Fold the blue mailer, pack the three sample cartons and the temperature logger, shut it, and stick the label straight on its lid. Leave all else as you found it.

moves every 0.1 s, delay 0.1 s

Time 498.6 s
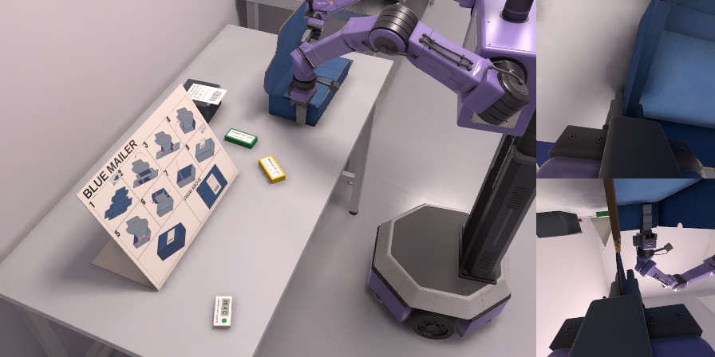C546 R524730625468501405594509469021e615691668 L525762568499600499542501591013e570657519

R511500537 L500503499
R511500537 L497503493
R508501527502500502474 L493503486
R500507521513499512500 L490503478
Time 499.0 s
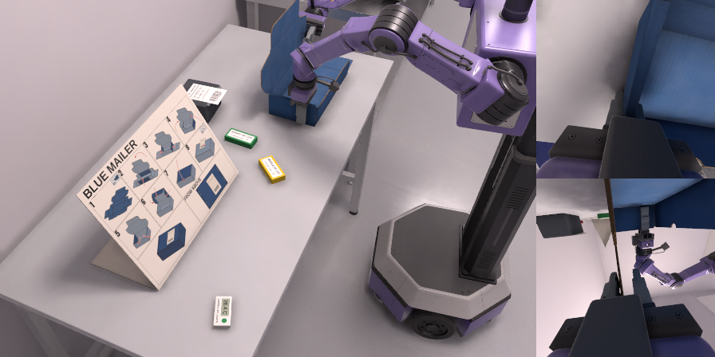C546 R527730634469502405595509469021e617692670 L525762568499600500542501591013e569657518

R494515523527498524500 L488503473
R491523535538496535500 L486503468
R490529545544493541500 L486505466
R489534545547489542500 L488505472
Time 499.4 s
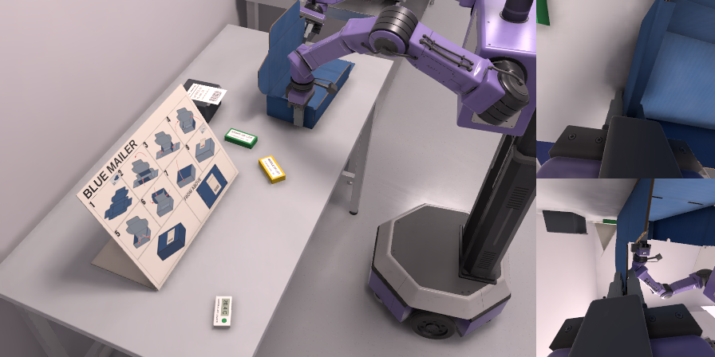C546 R525733636470517406591536478015e615690668 L522762564499600499543501590015e569656516

R487536536548484542500 L492505481
R487533510546480538500
R491524501534484527500
R495514498
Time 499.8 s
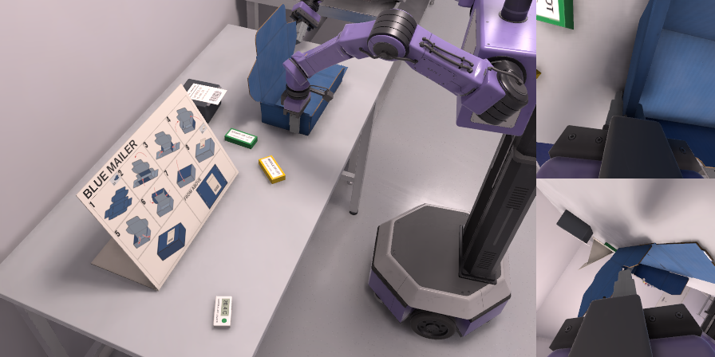C546 R522744647470548417568572517000e612687666 L520763557499600500542501591013e568656512

R497507499509495507500
hold
hold
hold
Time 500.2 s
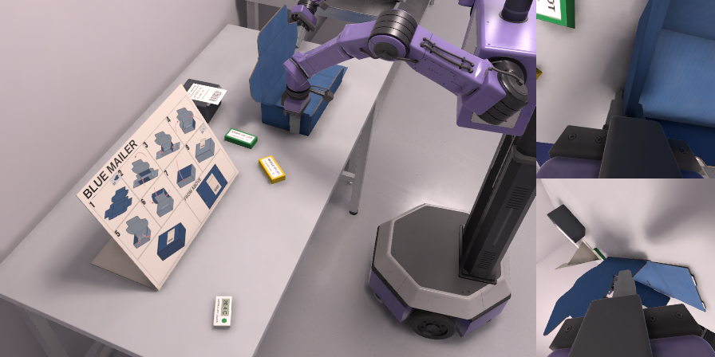C546 R521747647471555422559575530000e612686665 L520763557499600500542501591013e568656512

hold
L500500500500500500500
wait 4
R499503497505496503500
R498507494510493507500
